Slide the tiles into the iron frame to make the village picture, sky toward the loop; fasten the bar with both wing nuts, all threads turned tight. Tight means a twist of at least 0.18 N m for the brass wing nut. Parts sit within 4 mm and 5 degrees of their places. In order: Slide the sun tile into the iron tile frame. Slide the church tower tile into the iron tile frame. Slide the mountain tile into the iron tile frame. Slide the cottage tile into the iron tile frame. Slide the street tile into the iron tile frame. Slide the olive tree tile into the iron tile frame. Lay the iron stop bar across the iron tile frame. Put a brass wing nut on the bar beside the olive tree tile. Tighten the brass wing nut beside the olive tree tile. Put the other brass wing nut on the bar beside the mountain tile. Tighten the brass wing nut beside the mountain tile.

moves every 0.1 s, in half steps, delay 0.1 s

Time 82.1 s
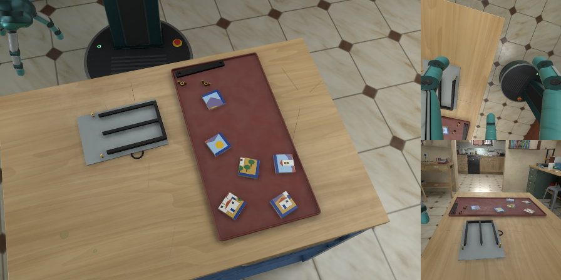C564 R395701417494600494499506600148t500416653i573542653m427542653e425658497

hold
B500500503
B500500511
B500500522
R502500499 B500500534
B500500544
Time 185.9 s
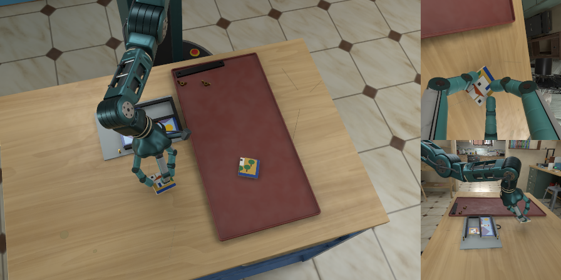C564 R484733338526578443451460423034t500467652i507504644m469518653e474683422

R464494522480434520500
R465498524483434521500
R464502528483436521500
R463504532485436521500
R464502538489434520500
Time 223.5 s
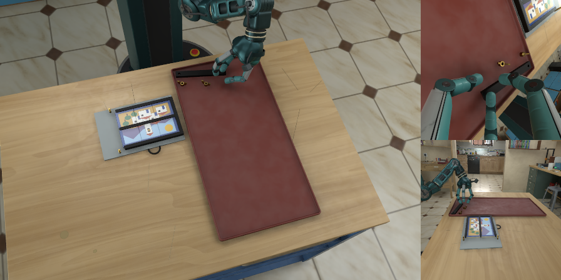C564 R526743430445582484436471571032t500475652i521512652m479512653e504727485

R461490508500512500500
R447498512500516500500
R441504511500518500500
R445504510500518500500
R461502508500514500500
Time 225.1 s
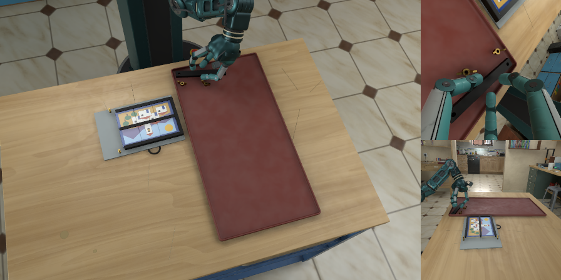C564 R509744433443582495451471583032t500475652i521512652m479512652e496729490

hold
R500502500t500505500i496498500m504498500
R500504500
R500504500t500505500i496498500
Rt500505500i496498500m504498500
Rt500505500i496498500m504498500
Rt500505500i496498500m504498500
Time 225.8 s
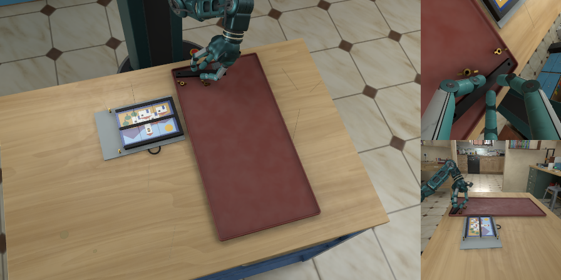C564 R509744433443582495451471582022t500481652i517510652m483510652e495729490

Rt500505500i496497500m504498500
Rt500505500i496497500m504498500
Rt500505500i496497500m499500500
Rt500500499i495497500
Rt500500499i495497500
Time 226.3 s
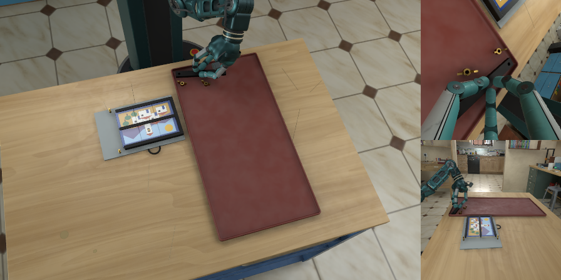C564 R509744433443582495451471582011t500488653i511506653m486508653e496729490

Ri495497500
Rt500501500i499499499m502499499
Rt500508497i491495494m511494495
Rt500515492i483490487m519489489
Rt500520488i479488483m525486483
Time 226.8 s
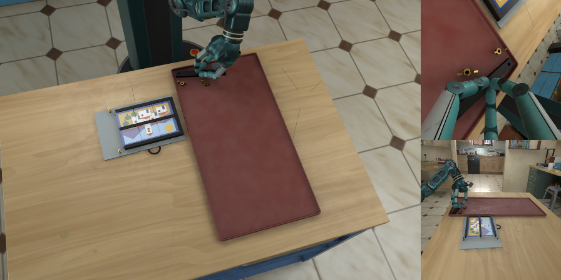C564 R509744433443582495451471582006t500488652i505503651m485509653e495729490

Ri484491486
Ri487492489
hold
R500494500i493496494m524486484e499492502
R500482500i499500500e499480502
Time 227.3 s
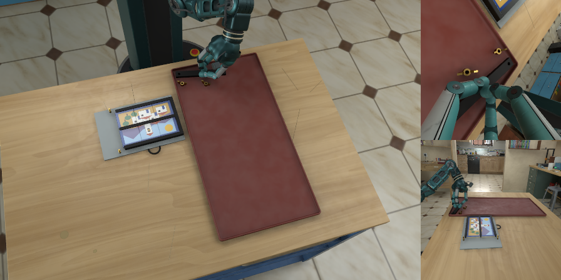C564 R509744433443582495451471583011t500488653i488493639m486508652e496729490

R500470500e499468502
R500458500e500460500
R500448500e503456497
R500446500e505456495
R500450500e503458497
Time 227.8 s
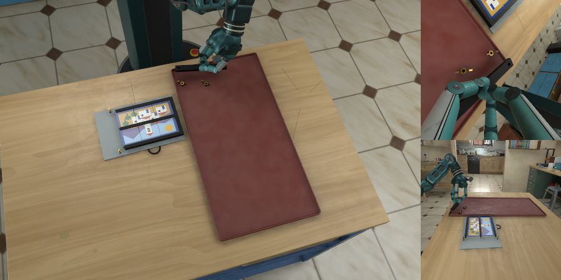C564 R509735433443582495451471582012t500488652i487493638m485509653e496720490

R500454500e501460498
R500460500e500460500
R500462500e500460500
R500460500e500460500
R500458500e500460500
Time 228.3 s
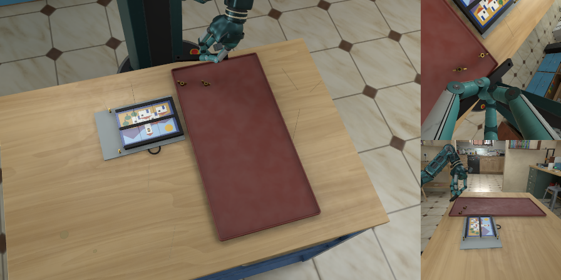C564 R509723433443582495451471582012t500489652i487493638m485509653e496709489

R500458500e500460500
R500458500e500460500
R500460500e500460500
R500460500e500460500
R500460500e500460500
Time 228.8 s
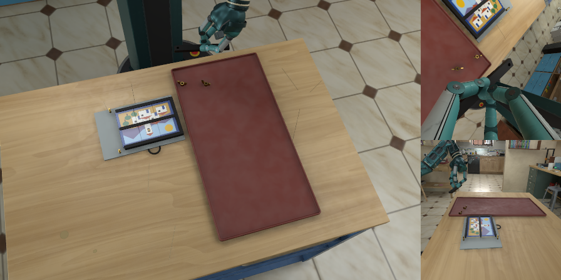C564 R509712433443582495451471582012t500489652i487493638m485509653e496698489

R500466500e497460503
R502476499e495466505
Re495482505
hold
hold
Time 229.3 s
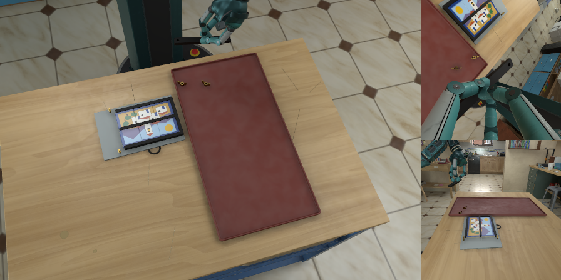C564 R509705433443582495451471583012t500489652i487493638m485509653e495689490

R500496500
hold
hold
R495502495500496500500
R486506487500490500500
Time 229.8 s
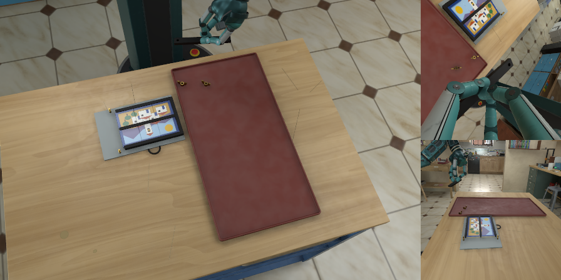C564 R509705433443582495451471582012t500489652i487493638m485509653e495689490

R473510474500478500500
R460516465502468499500
R455520460502462499500
R453520461502460499500
R453518463502462499500
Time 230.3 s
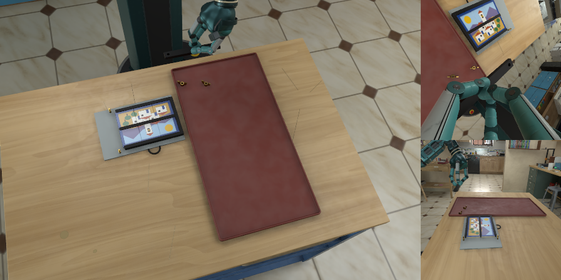C564 R501709425445582483434470569012t500489652i487493638m485509653e490689495

R455518462502462499500
R457520464500462500500
R457520464500464500500
R456520464500464500500
R457520462498464501500
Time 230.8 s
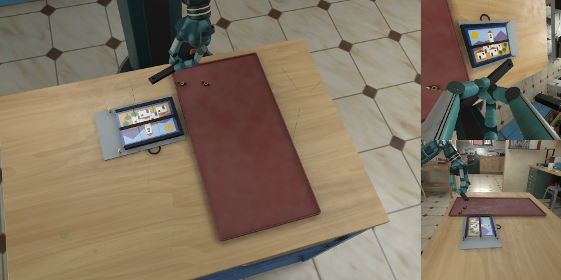C564 R489715414455583467414470541012t500489652i487493638m485509653e488689500

R457522462499466502500
R455522462499466502500
R455522462500464500500
R453522463500462500500
R451522463500462500500
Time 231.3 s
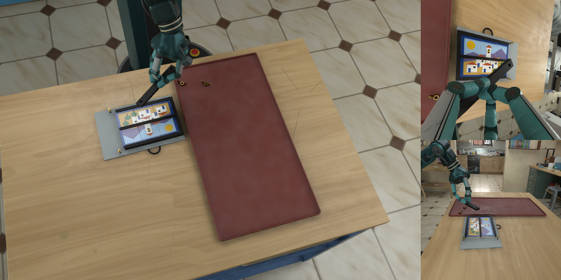C564 R477721404468582453405470511012t500489652i487493638m485509653e488689494

R452522465500460500500
R452520465499458498500
R451520463499458498500
R454520465500462500500
R456518466500466500500
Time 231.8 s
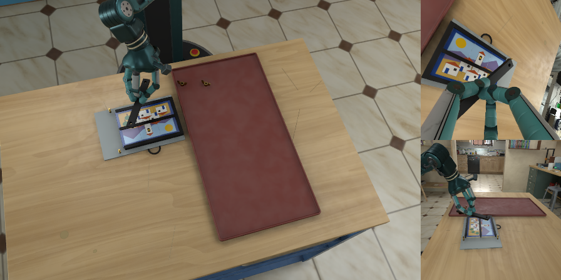C564 R464728393490582444408471475012t500489652i487493638m485509653e481687480

R457518468500470500500
R459518469498472501500
R464518472498472501500
R467518476500474500500
R470516479501476502500
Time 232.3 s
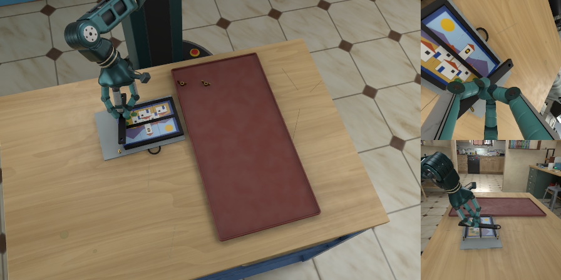C564 R453733384507582443419471449012t500489652i487493638m485509653e469681465

R473512482501478502500
R480508489501484502500
R488504495500490500500
R496500499500494500500
hold
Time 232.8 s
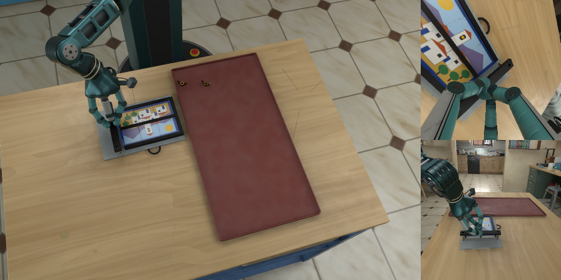C564 R447737380517582445429471435012t500489652i487493638m485509653e461673455

hold
hold
R502500501499500504500
R502502501498500509500
R505502503497500513500
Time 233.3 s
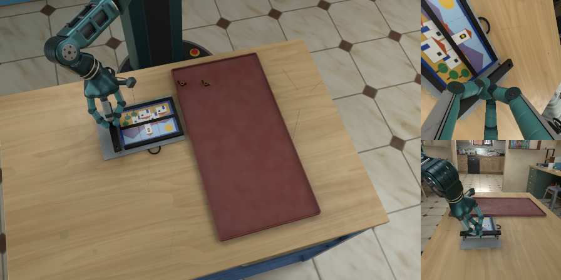C564 R447737380517582445431470435012t500489652i487493638m485509653e461673455

R507502502494500518500
R509502502493500520500
R507502502493500520500
R504502501496500516500
R504502501496500509500
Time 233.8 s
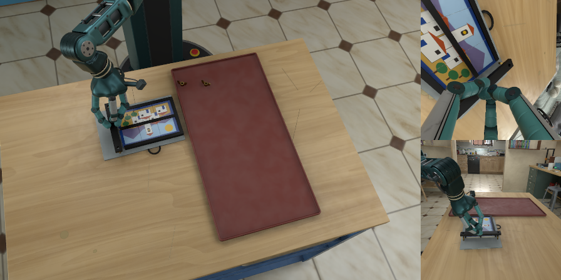C564 R449738380503581441437456436012t500489652i487493638m485509653e468678461

hold
hold
hold
R498500501499500504500
hold
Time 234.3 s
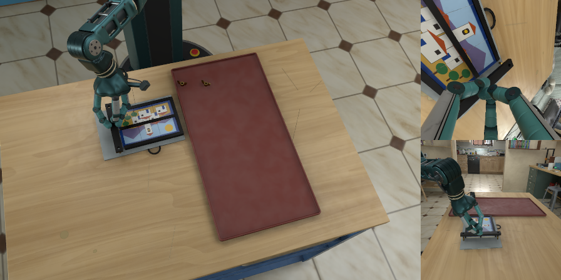C564 R449738380500580440439453437012t500489652i487493638m485509653e470679462

R500502500499500502500
R500504500
R501506502
R501506502
R501506502
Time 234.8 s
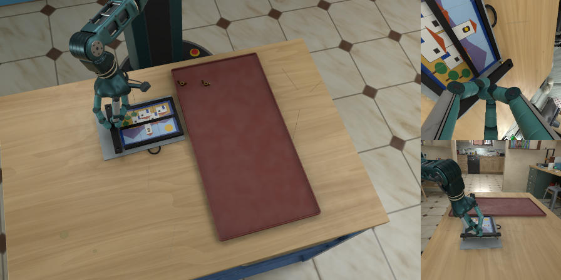C564 R449739380498579439440451437012t500489652i487493638m485509654e470680463

R500506500
R499502498
hold
hold
R501496502501500502500
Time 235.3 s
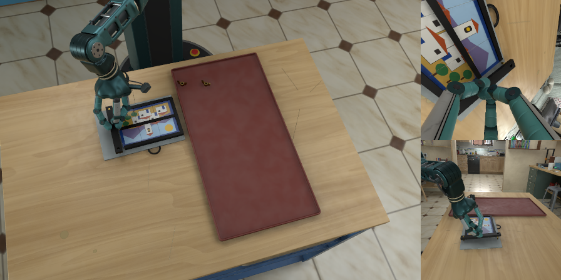C564 R449741380498579439440451437012t500490652i487493638m485509654e470680462

R502496501499500504500
hold
R502498501502500501500
R502498499505500503500
R501500498507500502500
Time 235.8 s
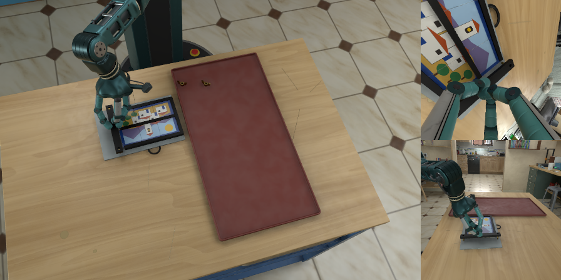C564 R449740381497580440441450437012t500490652i487493638m485509654e471680463

R499500498507500502500
R499500498507500502500
R500500500505500503500
R500498500502500501500
hold
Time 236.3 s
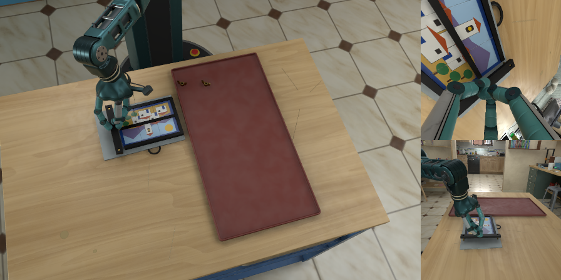C564 R449741380495583444442452434012t500490652i487493638m485509654e471679460

hold
R500502500
R500506500
R501508502
R501510502
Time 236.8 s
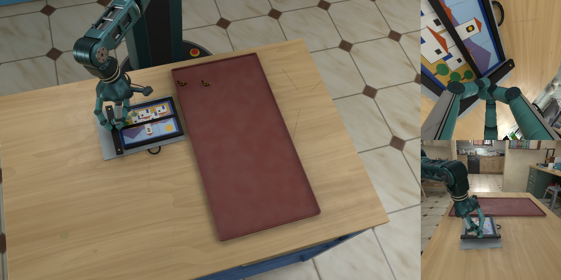C564 R449742380495583445442452434012t500490652i487493638m485509654e471678460

R500510500
R500506500
hold
hold
R500502500t500515491i503502502m523486484
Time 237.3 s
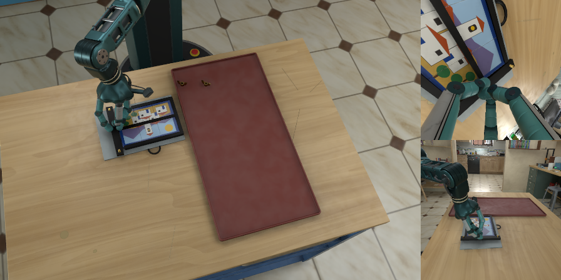C564 R449744380495583444442452434012t500490651i487493638m484509654e470678459

Rt500504496i515509508m513493491
Rt500491500i525514512m500500497
Rt500486501i528516513m495503499
R502502501502500499500t500485502i528516512m493504500
Rt500485503m494504501
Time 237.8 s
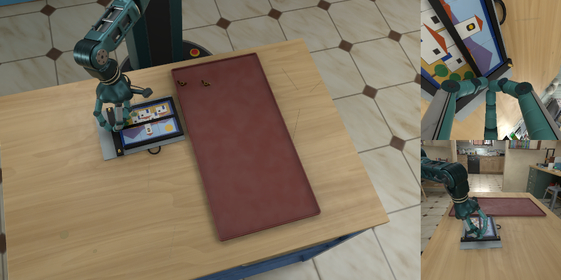C564 R449743380495583444442452434013t500485649i509505649m483510652e470678459

Rt500486504
R505506505t500486505
Rt500485505
Rt500484505
Rt500483505
Rt500482505
Rt500482506
R508506506t500474505i506503500m494503500
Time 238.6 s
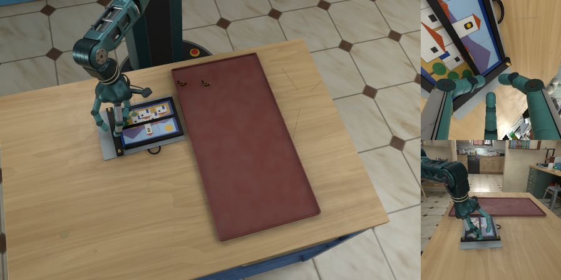C564 R448742379494583444442452435029t500480650i521512652m479512652e470678459

R508498506t500469504i508505500m492504500
R517488510505504495500t500468503
R529478515505512486500t500474502
R546472527508522475500t500489501
R565472543513532463500t500508500
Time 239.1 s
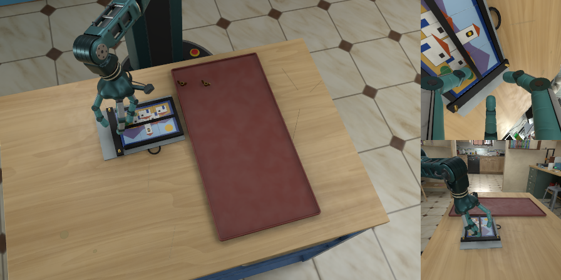C564 R452739381496584446437456436061t500449654i528516652m472516652e471679461

R579484556518540456500t500518499
R584496563518544456500t500517498
R584502563518542456500
R584504563521542455500t500505499
R580502562523542455500t500502500
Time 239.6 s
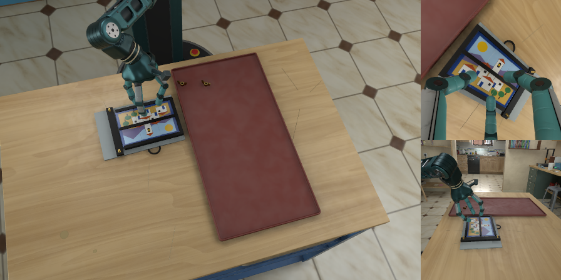C564 R473735396512590458408494461051t500465652i529517652m471517652e478685473

R578498562525540454500
R576496563528540456500
R575498565528540456500
R574508563528538458500
R569520559527536460500
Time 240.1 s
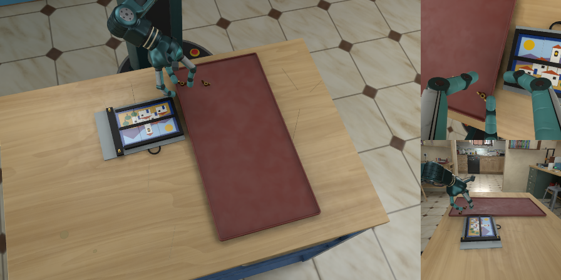C564 R495735414536589472408538503050t500467652i529517652m471517652e486689491

R556524548524530467500
R538520534517520477500
R522514519509510487500
R508506506503504495500
R500502500
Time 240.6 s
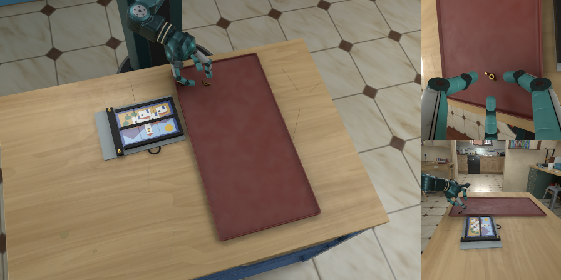C564 R509739425552582478424557532050t500467652i529517652m471517652e491689503

hold
hold
Ri496498501m503498501
hold
Rm504498501
Ri496498501m504498501
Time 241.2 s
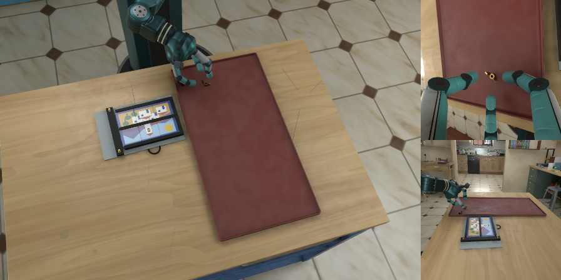C564 R509740426552582477425557533047t500467652i527515653m473516653e491689503

Ri496498501m504498501
Ri495497500m505497500
Ri494497499m505497499
Ri494496499m506497499
Ri495497499m506497499
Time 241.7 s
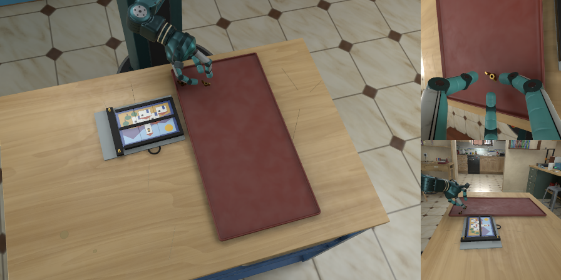C564 R509740425552582477425557533038t500467652i521512654m479512654e491689503

hold
hold
hold
R507506496
R515512494
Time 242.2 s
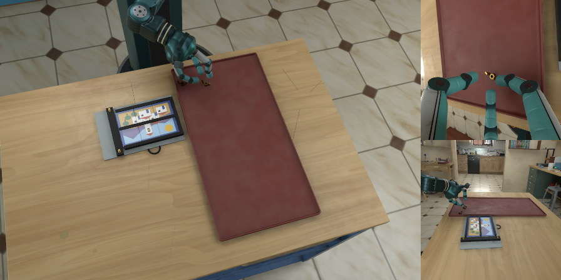C564 R509740425552582477425557533030t500467652i516509653m484509653e491689503

R513518495
R505524497
R501520498
R500512500
R500506500
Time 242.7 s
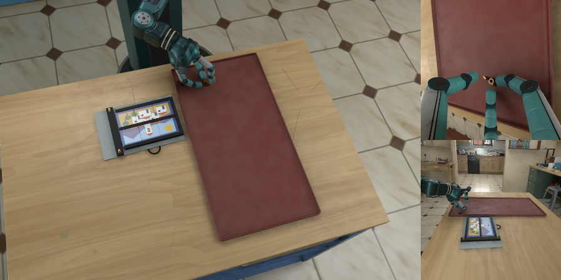C564 R511745424552582478425557533030t500467652i516509653m485509653e491689502

hold
hold
hold
Ri496498500m504498500
hold
hold
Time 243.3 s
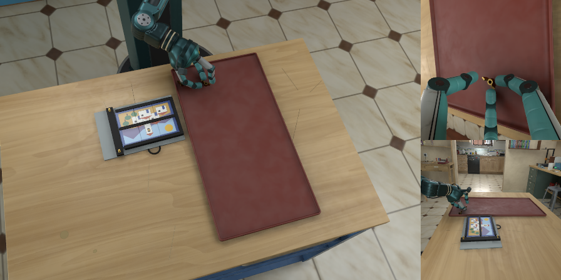C564 R511745424552582477425557533027t500467652i514508653m486508653e490689502

Ri496498500m504498500
Ri496498500m504498500
Ri496498500m504498500
Ri496498499
hold
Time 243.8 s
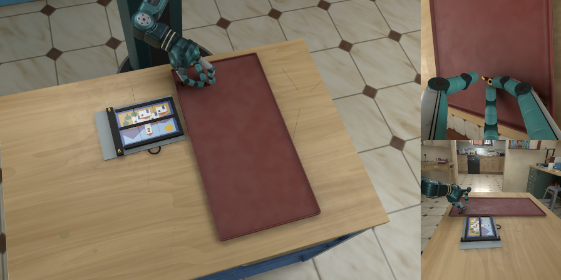C564 R511745424552582477425557533020t500467652i509505653m491505653e490689502

Ri496498499m503498499
Ri495497498m505497498
Ri494497498m506497497
Rm507496496
Ri494496497
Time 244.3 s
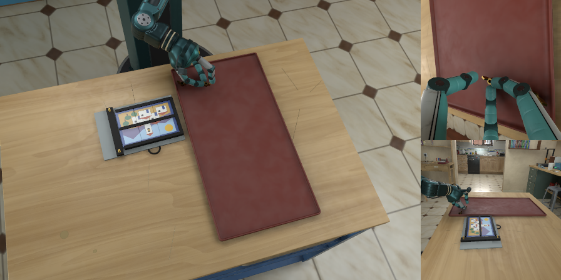C564 R511745424552582477425557533018t500467652i508505653m492505653e490689502

R500498500m507496496
R500496500
R500490500
R501484502
R501480502
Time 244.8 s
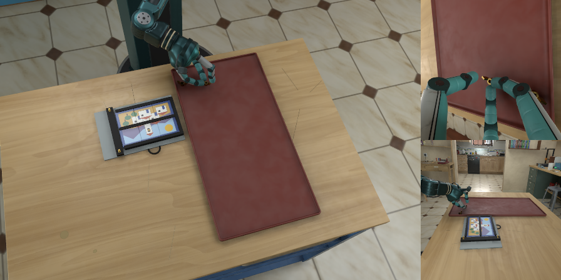C564 R511744424552582477425557533017t500467652i508504653m492504653e491689502

R500476500
R499480498
R500488500
hold
hold
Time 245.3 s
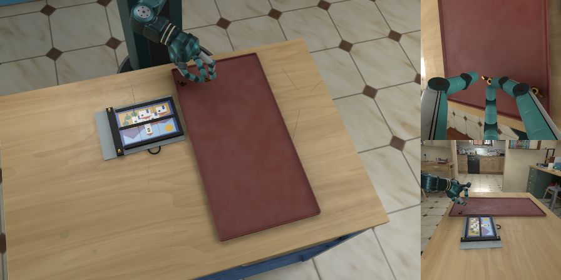C564 R511739424552582477425557533017t500467652i508504653m492504653e491689503

hold
R486494495
R470488489498502499500
R443484480498506499500
R416484472499508498500
R398492466499508498500
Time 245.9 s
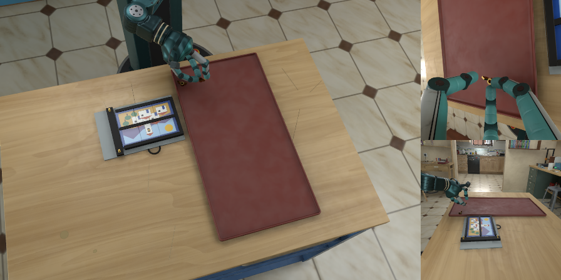C564 R504737422552581475426558534017t500467652i508504653m492504653e490689500

R389500463499508498500
R385502462498510499500
R383502464498512501500
R388498467500512500500
R393494468499510498500
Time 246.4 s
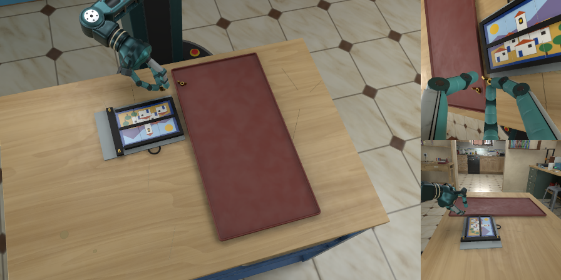C564 R474736412552580469431560539017t500467652i508504653m492504653e476687484

R399496470498508499500
R408500472498508501500
R419508476501510502500
R433516480501512502500
R453516487501510502500
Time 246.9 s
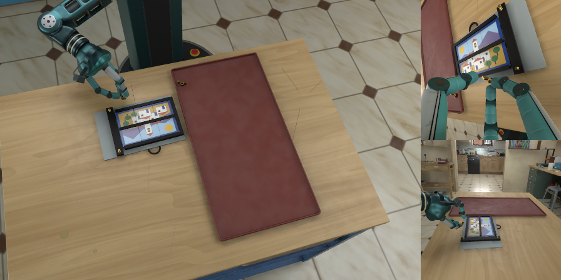C564 R448736404550578464436562544017t500467652i508504653m492504653e456678471

R474510494501506504500
R489506499
R498502501
hold
hold
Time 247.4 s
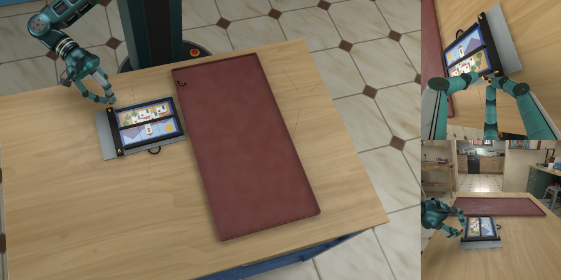C564 R440739402547579461437561548017t500467652i508504653m492504653e449674468

R499502496
R498502492
R496502485
R497502480498502501500
R498504484
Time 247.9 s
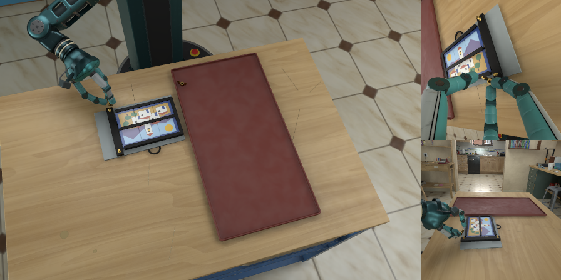C564 R440739401547579461437561548017t500467652i508504653m492504653e448672466

R498504492
R499502496
hold
R500500500
hold
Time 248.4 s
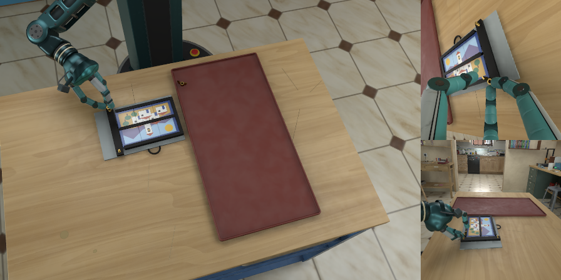C564 R440740398547579460437561548017t500467652i508504653m492504653e446670464

hold
R501502502
R501504502
R500504500
R500504500
R500508500
R500510500
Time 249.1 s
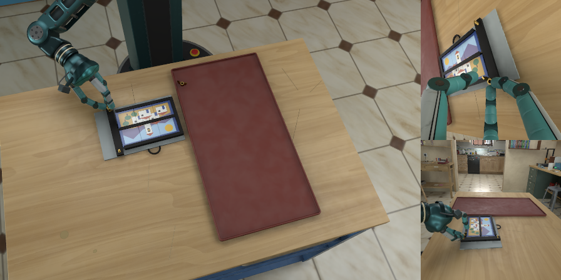C564 R440741398547579460437561548017t500467652i508504653m492504653e445669463

hold
hold
hold
Ri504502500m496502500
hold
hold
